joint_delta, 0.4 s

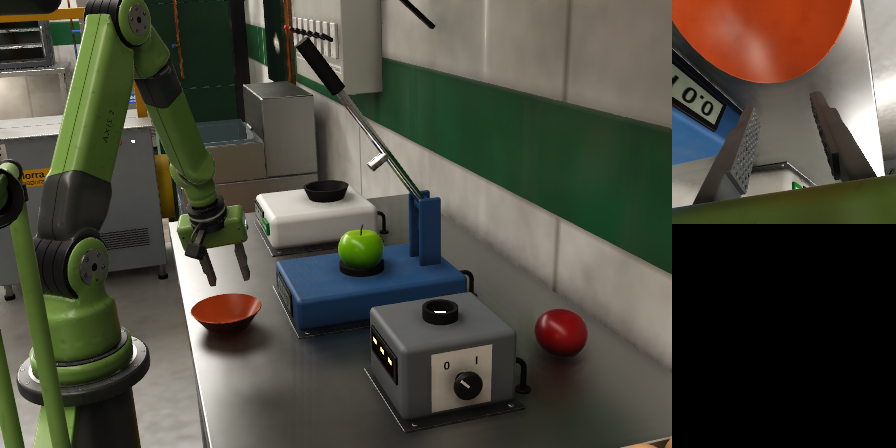R joints -51 24 132 -1 6 -26, 231 289 52, 20 25 -95, -96 25 -14, 50. Camera 114 -936 544, 24 92 -31, 96 -26 -4

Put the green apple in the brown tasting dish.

R514520551533416494500
